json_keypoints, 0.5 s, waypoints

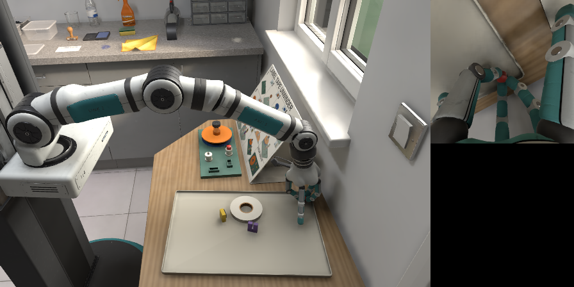R 818 72 26, 16 1 -99, 98 7 16, 12, tips 0 -14 146, 104 -33 137, 8 11 146, -9 11 146, -104 -33 137. Base. Camera 590 -693 820, -6 79 -60, 100 6 -2
{"arm": {"points": [799.4, 71.3, 144.6, 802.4, 71.1, 23.5, 834.2, 73.4, 28.6], "thumb": [0.0, -14.2, 145.7], "index": [103.5, -33.5, 137.4], "middle": [8.0, 11.3, 146.4], "ring": [-8.5, 11.5, 145.9], "little": [-103.8, -33.5, 137.2]}, "base": [0.0, 0.0, 0.000]}

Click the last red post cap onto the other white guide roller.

{"arm": {"points": [772.4, 51.3, 188.0, 781.4, 51.5, 67.9, 801.1, 52.9, 71.0], "thumb": [0.0, 0.0, 137.1], "index": [99.7, -32.2, 140.6], "middle": [-0.5, -0.6, 138.4], "ring": [-0.5, 0.5, 139.0], "little": [-99.9, -32.2, 140.4]}, "base": [0.2, 0.0, 0.000]}
